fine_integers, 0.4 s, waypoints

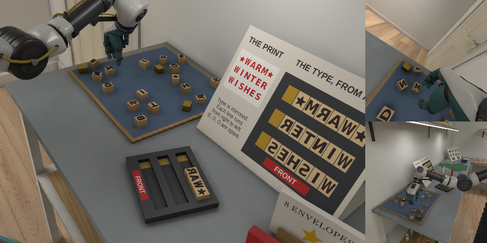R 646 -88 75, 0 -1 -100, 35 94 -1, 34, tips 15 22 124, 24 71 126, 6 71 125, -10 40 66, -21 39 60. Base. Camera -48 -895 635, 64 48 -60, 64 -77 6
64645,-8788,7512,-5607,-30877,101,3392,1485,2226,12429,2364,7119,12563,596,7116,12544,-1001,4041,6580,-2104,3885,5956,0,0,0

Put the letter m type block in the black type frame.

65477,-6768,7497,-4340,-31161,57,3377,1474,2239,12429,2364,7058,12565,593,7131,12545,-1005,4046,6599,-2066,3883,5946,21,10,0
